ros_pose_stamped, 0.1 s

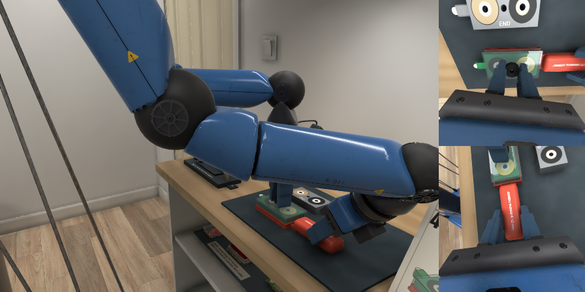R 493 -244 30, -8 66 -75, 99 11 0, 33. L 479 -122 47, -1 0 -100, -11 -99 0, 24. Base. Camera 123 -668 364, 36 88 -30, 92 -38 -2
right_pose: {position: {x: 0.4930, y: -0.2436, z: 0.0301}, orientation: {x: -0.623, y: -0.696, z: -0.237, w: 0.267}}
right_gripper: {position: 0.0330}
left_pose: {position: {x: 0.4791, y: -0.1215, z: 0.0473}, orientation: {x: -0.999, y: 0.054, z: 0.003, w: 0.001}}
left_gripper: {position: 0.0237}
base: {forward: 0.0000, left: 0.0000, turn_left: 0.000}

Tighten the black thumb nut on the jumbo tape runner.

right_pose: {position: {x: 0.4931, y: -0.2437, z: 0.0299}, orientation: {x: -0.622, y: -0.698, z: -0.236, w: 0.267}}
right_gripper: {position: 0.0000}
left_pose: {position: {x: 0.4793, y: -0.1216, z: 0.0469}, orientation: {x: -0.973, y: 0.229, z: 0.003, w: 0.001}}
left_gripper: {position: 0.0337}
